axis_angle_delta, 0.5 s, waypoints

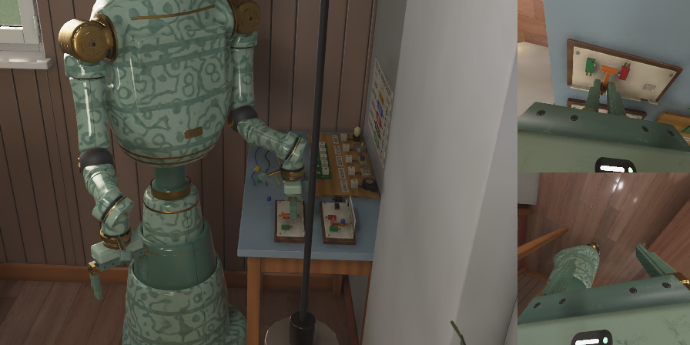R 372 -360 61, 0 0 -100, 0 -100 0, 110. L 370 188 54, 5 5 -100, -76 65 0, 14. Base. Camera 1459 -831 972, -69 56 -47, 62 78 2

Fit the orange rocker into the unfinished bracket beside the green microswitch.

right position: 0.0 0.0 0.0
left position: 0.3 0.5 -1.0; rotation: -0.12 -0.19 0.97 2.0; gripper: 0.0
base: 0.0 0.0 0.0
